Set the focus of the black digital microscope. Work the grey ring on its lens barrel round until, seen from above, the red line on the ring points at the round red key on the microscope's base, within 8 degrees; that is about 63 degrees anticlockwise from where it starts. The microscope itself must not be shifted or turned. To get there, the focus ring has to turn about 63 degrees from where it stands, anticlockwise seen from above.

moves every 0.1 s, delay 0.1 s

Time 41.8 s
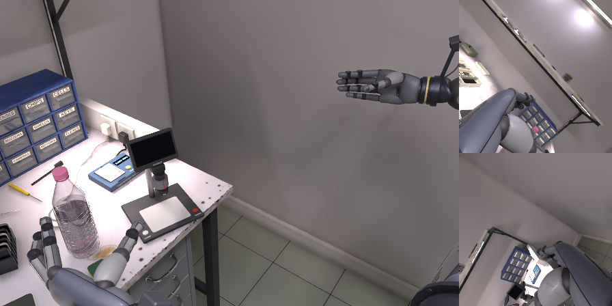C536 R570601447402499480481523595096t515488623i521606624m504606625r487607622l472604602e669654400 L455601338489495599598513512096t515512623i521394624m504394625r487393622l472396602e523673266

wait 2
Li501500500r500511501l500502501
Li502500500m501500500r500542494l502524507
R500500500 Li502500500m502500500r502563467l506554496
Lr503549448l507560468
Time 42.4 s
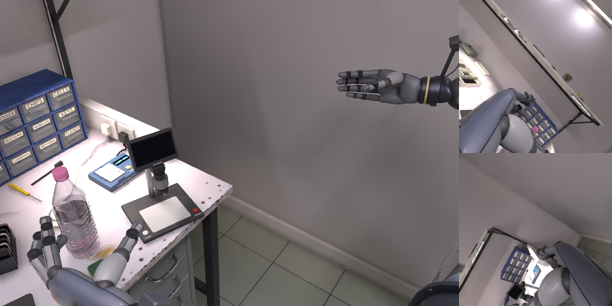C536 R570601447402499480481523595096t515488623i521606624m504606625r487607622l472604602e669654400 L455601338489495599598513512096t515512623i523395624m505394625r487425619l473412608e523673266

Ll505537455
Lr501503481l501510466
Ll500500486
Lt500499500i500502501m500501500r500500495l500499494
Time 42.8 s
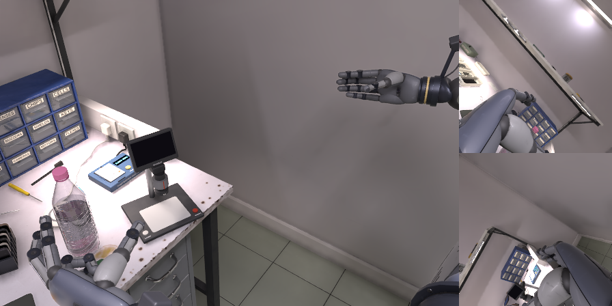C536 R570601447402499480481523595096t515488623i521606624m504606625r487607622l472604602e669654400 L455601338489495599598513512096t515512623i523394624m506394625r490460571l479462566e523673266

L500502503t500491501i500512501m500509500
L499506507499501500500t500489501i500514501m500512500
L498513514498503500500t500486501i501511500m500512500
L498521523497505499500t500497501i501498500m500501500
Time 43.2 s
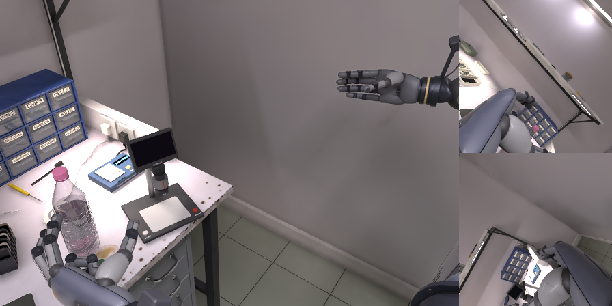C536 R570601447402499480481523595096t515488623i521606624m504606625r487607622l472604602e669654400 L455603340490496599599514511082t515502624i523408626m506404625r490460566l479461560e523673266

L497528531496507499500t500486501i500505501m500507500r500499498l500500499
L496532537495507499500t500496500i500504500m500504500r500499500
L496534539494507499500t500500499i500502499m500505500
L496535540494508499500t500503499i500501499r500500501
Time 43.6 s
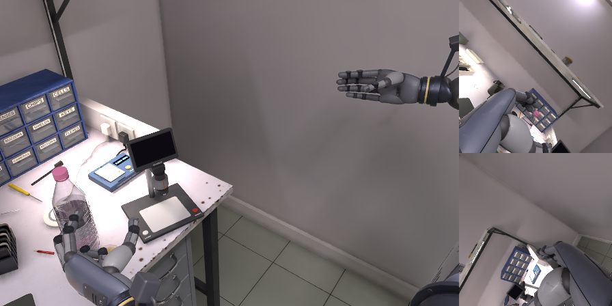C536 R570601447402499480481523595096t515488623i521606624m504606625r487607622l472604602e669654400 L453615354500503600599512500066t515493625i524412626m506410625r490459566l478461559e523673267

L496535540494508499500t501487499i499505500m500508499r500500499
L496534540494508499500t500499500i500501500m500501500r500501500l501500501
L497533541494508499500
L497533541494508499500r500500501
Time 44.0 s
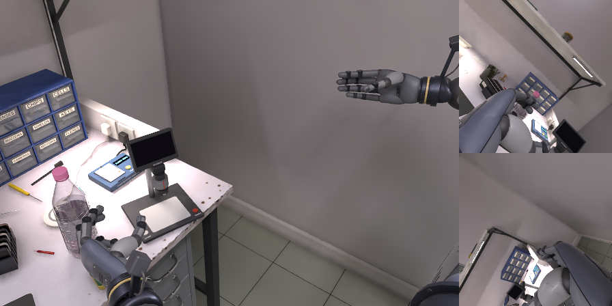C536 R570601447402499480481523595096t515488623i521606624m504606625r487607622l472604602e669654400 L452631372512511599599510487061t515490625i523414625m506414625r490460566l479461559e518672271

L497532542494508498500
L497532542495507498500
L497531543495507499500
L498529544494508499500
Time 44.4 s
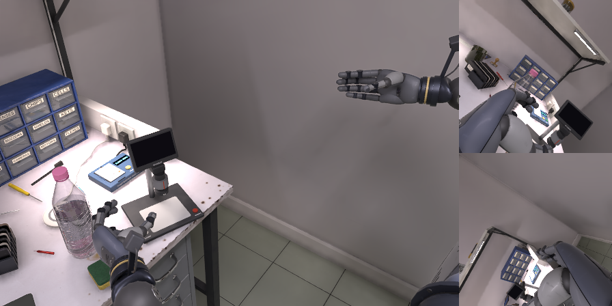C536 R570601447402499480481523595096t515488623i521606624m504606625r487607622l472604602e669654400 L451645390524518595597507475067t515494625i524412625m506412625r490460566l479461560e510670278

L498527545494508499500
L499526547494508499500
L500520544495507499500
L501513537496505499500
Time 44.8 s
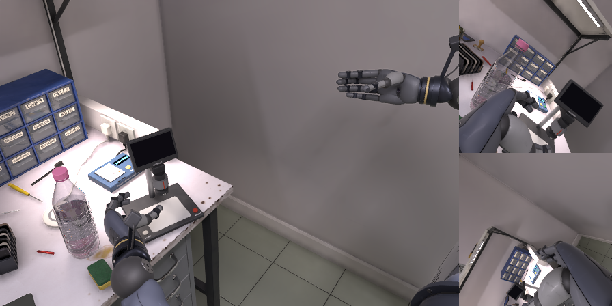C536 R570601447402499480481523595096t515488623i521606624m504606625r487607622l472604602e669654400 L451656408534525590593503464067t515494625i524412625m506412625r490460566l479461560e501664290

L502507526497503499500
L502503517498502500500
L501500509
L500500503499501500500
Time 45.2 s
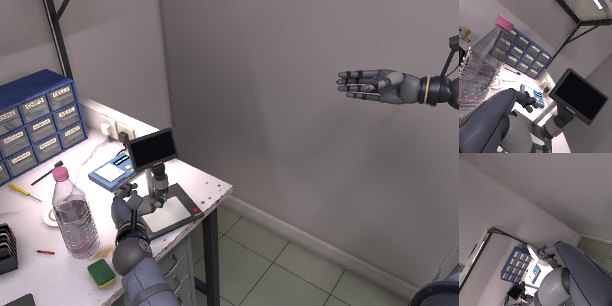C536 R570601447402499480481523595096t515488623i521606624m504606625r487607622l472604602e669654400 L452661420540529587591500458067t515494625i524412625m506412625r490460567l479461560e498660301

hold
hold
L500500500t500499500i500501500m500501500
L501500503t500496500i500502500m500502500r500500499l500500499
L503500507t501486499i499507500m500507499r500500498l500500498
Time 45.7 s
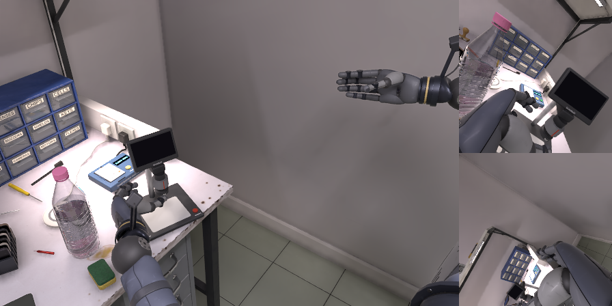C536 R570601447402499480481523595096t515488623i521606624m504606625r487607622l472604602e669654400 L452661421541530586590500457066t515494625i524413625m506413625r490460566l479461560e497659302

L506500514t500496500i500503500m500502500r500500499l500500499
L509500520t500502500i501500500r500500501l500500501e500495513
L510500521i500498500l500500501e497493512
L508500518500499500500t500496500i500505500m501504500e499495511
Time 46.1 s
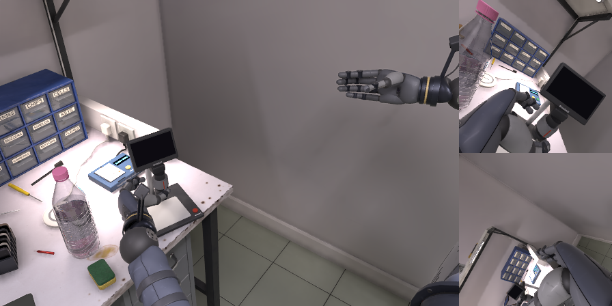C536 R570602447402499480481523595096t515488623i521606624m504606625r487607622l472604602e669654400 L455661428541530586590500457058t515489624i524416625m506416625r490460566l479461559e498658306

L505499512t500495500i500505500e502497509
L503499507t500495500i500505500m500505500
L502500503t500496500i500505500m500505500
Lt500496500i500505500m500505500
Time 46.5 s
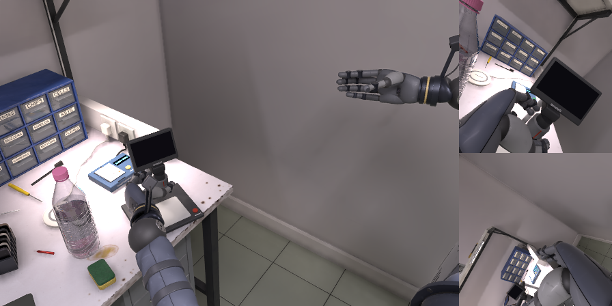C536 R570601447402499480481523595096t515488623i521606624m504606625r487607622l472604602e669654400 L457661432540529587591500458049t515485625i524421625m506420625r490460566l479461560e498656310

L500500500t500496500i500505500m500505500
Lt500496500i500505500m500505500
Lt500496500i500505500m500505500
L500500500t500496500i500505500m500505500
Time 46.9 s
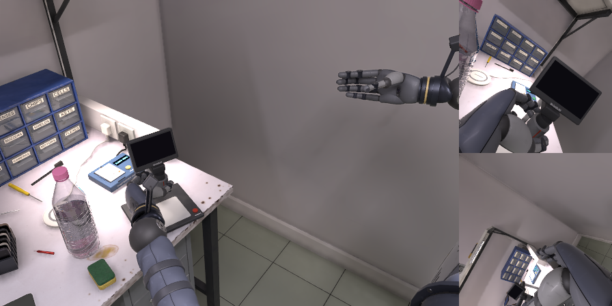C536 R570602447402499480481523595096t515488623i521606624m504606625r487607622l472604602e669654400 L457661432540529587591500458038t515480625i524428625m506427625r490460566l479461560e498656310

Lt500496500i500501500m500501500
Lt500492498i499504499m500504498r500500499
Lt502475493i498513497m499512496r500500497l500500498
Lt504461484i498521493m499519492l501500497e489494494
Lt505458482i498523493m499521492r500500497e479487489
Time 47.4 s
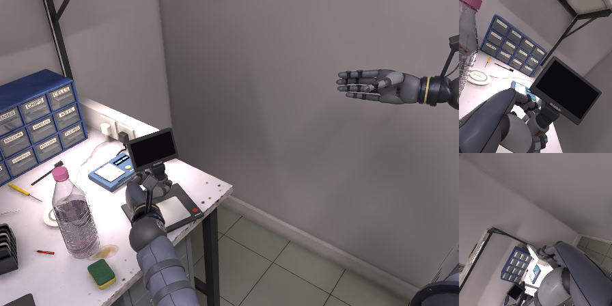C536 R570602447402499480481523595096t515488623i521606624m504606625r487607622l472604602e669654400 L457661433540529587591500458032t515476624i523430625m506429625r490460564l479461558e498656311

Lt505458481i497524492m499522491r500500497l501499497e477484489
Lr500500497e478483491
Lr500500497l500500498e479482492
Lr500500497l500500498e482482494
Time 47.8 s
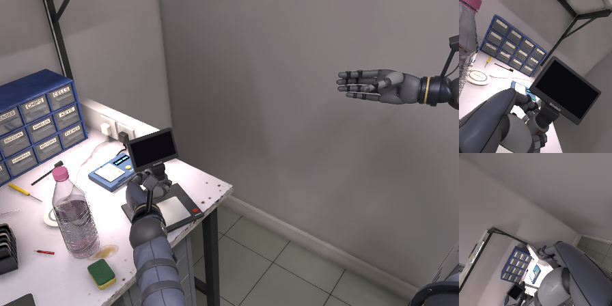C536 R570602447402499480481523595096t515488623i521606624m504606625r487607622l472604602e669654400 L457661433540529587591500458031t515476624i523430625m506430625r491460561l479460555e489650306

Le485483496
Lr499499498l500499498e487484497
Le489486498
Le491488499
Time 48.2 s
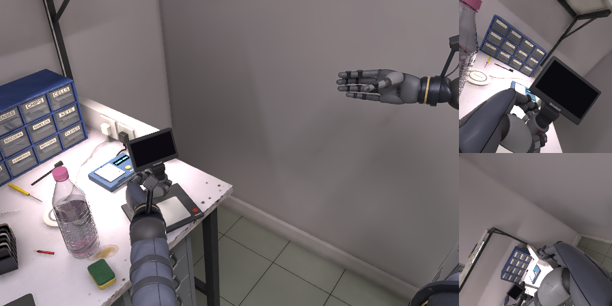C536 R570601447402499480481523595096t515488623i521606624m504606625r487607622l472604602e669654400 L457661433540529587591500458031t515476624i523430625m506430625r490460558l479460553e482643304

Lr500499498l500499499e492490499
hold
Le495492500
Lt504458481r500498499l500499499
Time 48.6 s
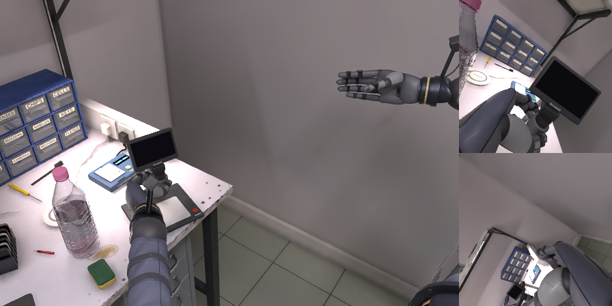C536 R570602447402499480481523595096t515488623i521606624m504606625r487607622l472604602e669654400 L457661433540529587591500458031t515476624i523430625m506430625r490459556l478459551e479639304

Le495492500
hold
Le496493500
hold
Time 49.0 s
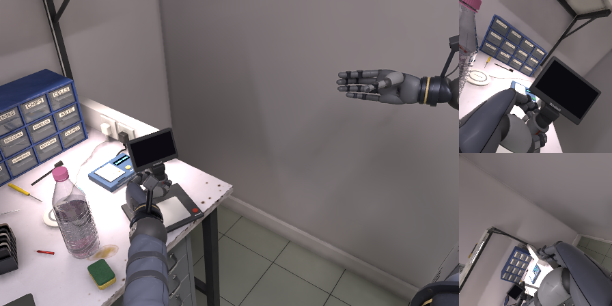C536 R570602447402499480481523595096t515488623i521606624m504606625r487607622l472604602e669654400 L457661433540529587591500458031t515476624i523430625m506430625r490457556l478458551e478636304

Le497494500
hold
Le497494500
hold
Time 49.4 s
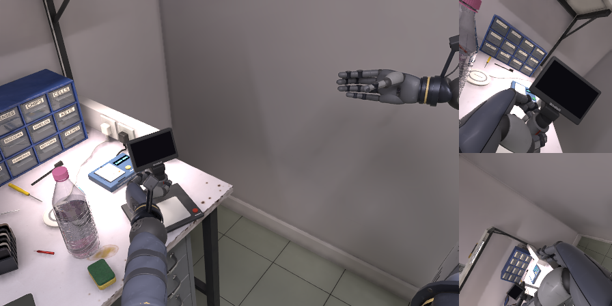C536 R570601447402499480481523595096t515488623i521606624m504606625r487607622l472604602e669654400 L457661433540530587591500458031t515476624i523430625m506430625r490457556l478458551e477634304

Le497494501
hold
L499503499
L499504499
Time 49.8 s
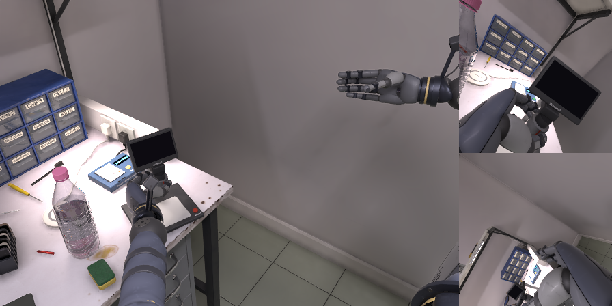C536 R570601447402499480481523595096t515488623i521606624m504606625r487607622l472604602e669654400 L457661433540530587591500458031t515476624i523430625m506430625r490457556l478458551e476631305

L500505499500497500500
L500505499500494500500e502506498
L501505499500490499500
L502505499500486499500
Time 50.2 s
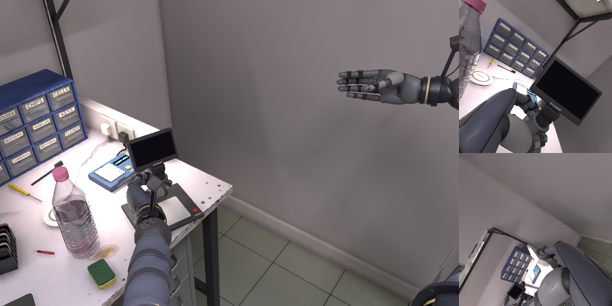C536 R570601447402499480481523595096t515488623i521606624m504606625r487607622l472604602e669654400 L457661433535529589593501463031t516476624i523430625m506430625r490457556l478458551e476633304

L502505498499483499500
L503505498499481499500
L503505499499481499500
L503505499499481500500e514513512
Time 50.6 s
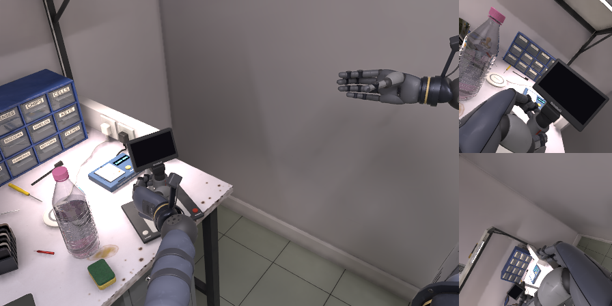C536 R570601447402499480481523595096t515488623i521606624m504606625r487607622l472604602e669654400 L457661432512529595599500488031t516476624i523430625m506430625r490457556l478458551e479638305

L503505499500480499500e515511516
L503505499500480499500
L503505499499480499500
L503505499499480499500
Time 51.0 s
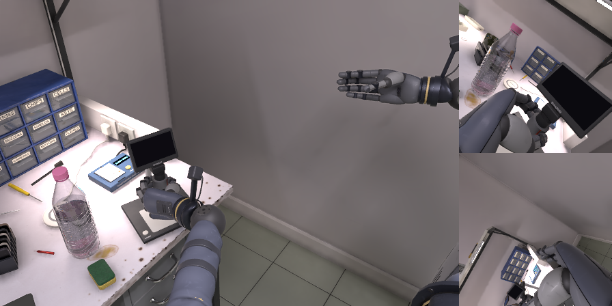C536 R570601447402499480481523595096t515488623i521606624m504606625r487607622l472604602e669654400 L457661432485528595599501516031t516476624i523430625m506430625r490457556l478458551e485643311

L503505499499481499500
L503505500500481499500
L503505500500480499500e523500529
L503505500499481499500e522496530
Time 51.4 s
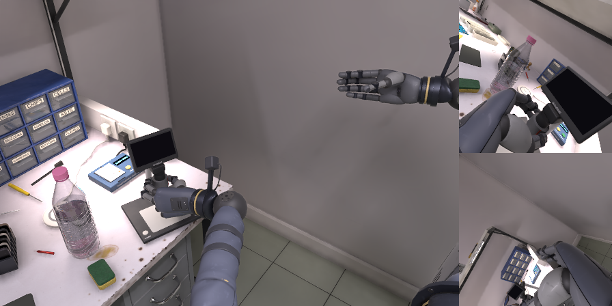C536 R570601447402499480481523595096t515488623i521606624m504606625r487607622l472604602e669654400 L458661432459528587590500543031t516476624i523430625m506430625r490457556l478458551e494646322

L503505500499483499500e521494528
L502505500499486499500t502458481m500521492e518493524
L502505499499490498500e513495517
L502505499499494498500
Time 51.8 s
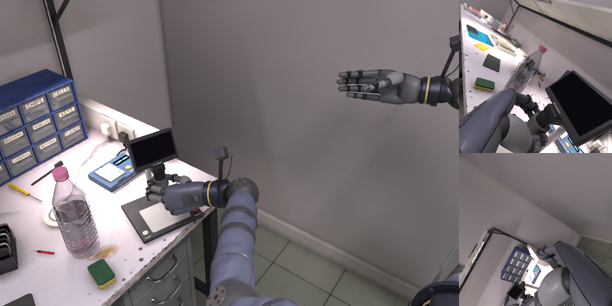C536 R570602447402499480481523595096t515488623i521606624m504606625r487607622l472604602e669654400 L458661433440528575579501562031t516476624i523430625m507430625r490457556l478458551e502643333

hold
L501505499500499499500
hold
hold
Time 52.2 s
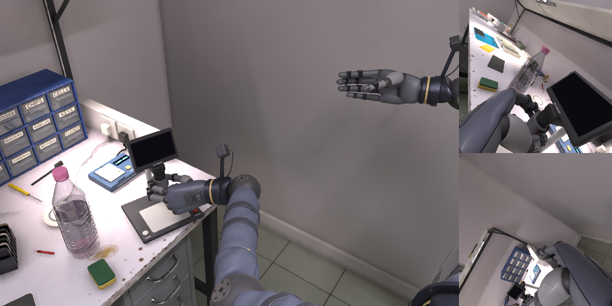C536 R570601447402499480481523595096t515488623i521606624m504606625r487607622l472604602e669654400 L458661433438528573576500565031t516476624i524430625m508430625r490457556l478458551e505642336

L500502498t500473491i499514496m498513496
L500500499t500495499i500503499m500502499
L500500499t500501500i500499500m500499500
L501500499t500502500i499497500m501497500
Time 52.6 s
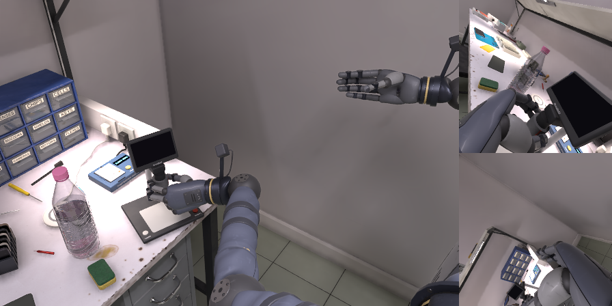C536 R570602447402499480481523595096t515488623i521606624m504606625r487607622l472604602e669654400 L458661432438529573576500565033t516478624i524430625m507429625r490457556l478458551e504642336

Lt500502500i499496500m500497500
Lt500506499i500494500m500494500r500501501l500501501
Lt500509499i500493500m499493500r500501502l501503503
Lt499505500i500496500m499496500r500502506l501503504
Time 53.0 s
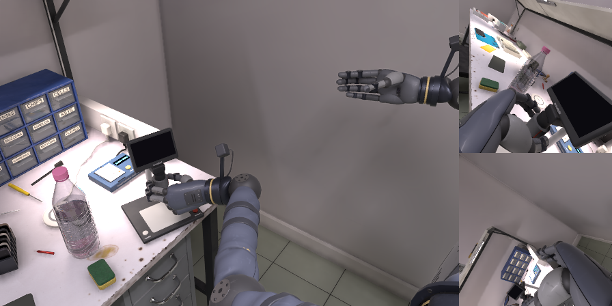C536 R570601447402499480481523595096t515488623i521606624m504606625r487607622l472604602e669654400 L458661432438529573576500565044t516483624i524424625m507424625r490458556l478458551e504642336

Li500499500r500501504l501501505
L501500499t499503500i500496500m500496500r500503504l500500504
L504500495t500511500i500488500m500488500r500502503l500500502e495499496
L508500489t500519500i500480500m500480500r500501503l500500502e492502491
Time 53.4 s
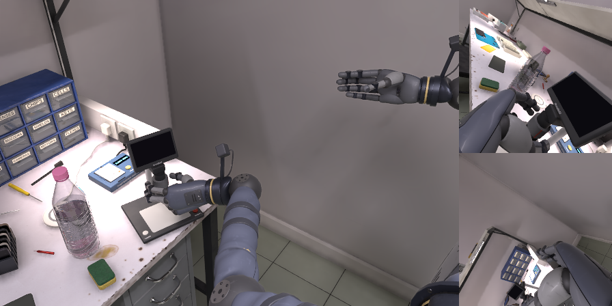C536 R570601447402499480481523595096t515488623i521606624m504606625r487607622l472604602e669654400 L458661432438529573576500565054t515488624i524419625m507419625r490460562l478461557e504642336

L517499480t500522499i500482500m500478500e491511482
L525501470r500500502l500500502e495522474
L530501462i500493499r500499502e504532467
L530500459e512535465
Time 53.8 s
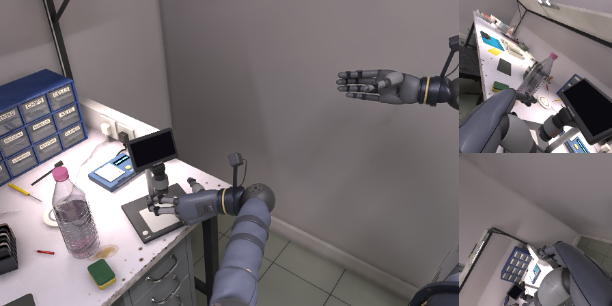C536 R570602447402499480481523595096t515488623i521606624m504606625r487607622l472604602e669654400 L467661422438529573576500565096t515512623i524398625m507395625r490461565l478461559e501647328

L523499468e512526473
L514499480l501500500e510516484
L506500491e506509492
hold
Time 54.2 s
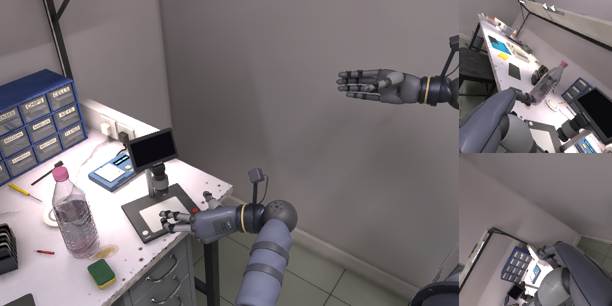C536 R570601447402499480481523595096t515488623i521606624m504606625r487607622l472604602e669654400 L476661410438529573576500565096t515512623i524396625m507394625r490460566l479461559e505658317

hold
hold
hold
hold
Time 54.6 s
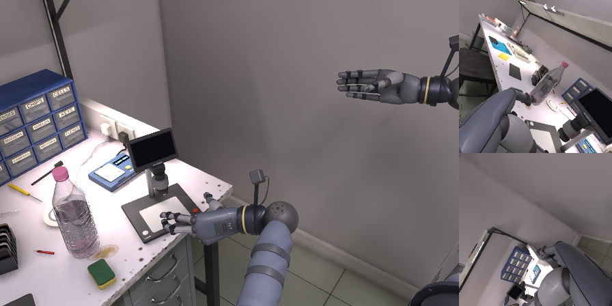C536 R570601447402499480481523595096t515488623i521606624m504606625r487607622l472604602e669654400 L476661410438529573576500565096t515512623i524396625m507394625r490460566l479461559e506659316

hold
hold
hold
hold
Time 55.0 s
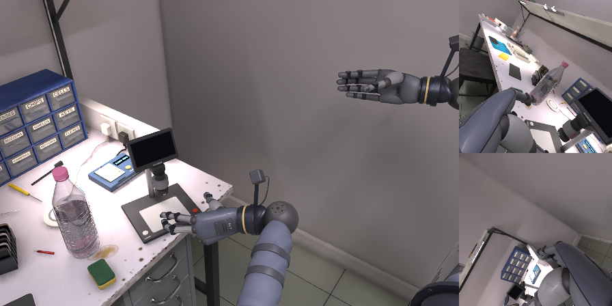C536 R570601447402499480481523595096t515488623i521606624m504606625r487607622l472604602e669654400 L476661410438529573576500565096t515512623i524396625m507394625r490460566l479461559e506659316

done
